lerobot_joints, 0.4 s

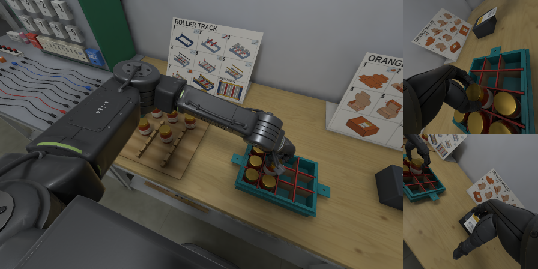R joints 46 122 -54 128 109 -37 -6, 356 -423 243, 0 0 -100, 97 25 0, 81, tips 13 -10 103, 18 89 104, 3 90 105, -11 90 102, -24 88 86. L joints 82 20 -100 108 48 -56 56, 459 -77 103, 0 0 -100, -71 71 0, 34, tips 11 -14 104, 20 -60 105, 5 -60 106, -9 -36 47, -18 -35 43. Torso joints 721. Base. Head 23 52. Camera 122 27 584, 56 24 -79, 39 -92 0
{"right_j1.pos": 46.1, "right_j2.pos": 121.7, "right_j3.pos": -54.3, "right_j4.pos": 127.6, "right_j5.pos": 108.9, "right_j6.pos": -37.3, "right_j7.pos": -6.2, "right_grip.pos": 100, "right_thumb_x.pos": 12.5, "right_thumb_y.pos": -10.4, "right_thumb_z.pos": 103.3, "right_index_x.pos": 17.7, "right_index_y.pos": 89.0, "right_index_z.pos": 104.3, "right_middle_x.pos": 3.3, "right_middle_y.pos": 89.6, "right_middle_z.pos": 105.3, "right_ring_x.pos": -10.5, "right_ring_y.pos": 89.9, "right_ring_z.pos": 102.2, "right_little_x.pos": -23.7, "right_little_y.pos": 87.8, "right_little_z.pos": 85.8, "left_j1.pos": 82.2, "left_j2.pos": 19.8, "left_j3.pos": -100.2, "left_j4.pos": 107.5, "left_j5.pos": 48.2, "left_j6.pos": -56.0, "left_j7.pos": 56.3, "left_grip.pos": 42, "left_thumb_x.pos": 11.5, "left_thumb_y.pos": -14.2, "left_thumb_z.pos": 104.3, "left_index_x.pos": 19.8, "left_index_y.pos": -60.3, "left_index_z.pos": 105.2, "left_middle_x.pos": 4.9, "left_middle_y.pos": -60.3, "left_middle_z.pos": 105.5, "left_ring_x.pos": -8.6, "left_ring_y.pos": -36.3, "left_ring_z.pos": 47.2, "left_little_x.pos": -18.2, "left_little_y.pos": -35.4, "left_little_z.pos": 43.1, "t1.pos": 721.5, "forward.pos": 0.0, "left.pos": 0.0, "turn_left.pos": 0.0, "pan.pos": 22.9, "tilt.pos": 52.1}

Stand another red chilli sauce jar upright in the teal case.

{"right_j1.pos": 46.1, "right_j2.pos": 121.7, "right_j3.pos": -54.4, "right_j4.pos": 127.6, "right_j5.pos": 108.9, "right_j6.pos": -37.3, "right_j7.pos": -6.2, "right_grip.pos": 100, "right_thumb_x.pos": 12.5, "right_thumb_y.pos": -10.3, "right_thumb_z.pos": 103.3, "right_index_x.pos": 17.8, "right_index_y.pos": 89.0, "right_index_z.pos": 104.3, "right_middle_x.pos": 3.3, "right_middle_y.pos": 89.6, "right_middle_z.pos": 105.3, "right_ring_x.pos": -10.6, "right_ring_y.pos": 89.9, "right_ring_z.pos": 102.2, "right_little_x.pos": -23.7, "right_little_y.pos": 87.8, "right_little_z.pos": 85.8, "left_j1.pos": 79.0, "left_j2.pos": 19.2, "left_j3.pos": -102.5, "left_j4.pos": 105.2, "left_j5.pos": 43.9, "left_j6.pos": -53.4, "left_j7.pos": 57.3, "left_grip.pos": 23, "left_thumb_x.pos": 13.7, "left_thumb_y.pos": -36.2, "left_thumb_z.pos": 99.2, "left_index_x.pos": 19.0, "left_index_y.pos": -49.8, "left_index_z.pos": 102.3, "left_middle_x.pos": 4.5, "left_middle_y.pos": -49.4, "left_middle_z.pos": 101.2, "left_ring_x.pos": -8.7, "left_ring_y.pos": -36.5, "left_ring_z.pos": 47.1, "left_little_x.pos": -17.8, "left_little_y.pos": -34.9, "left_little_z.pos": 43.0, "t1.pos": 721.7, "forward.pos": 0.0, "left.pos": 0.1, "turn_left.pos": 0.0, "pan.pos": 22.9, "tilt.pos": 52.1}
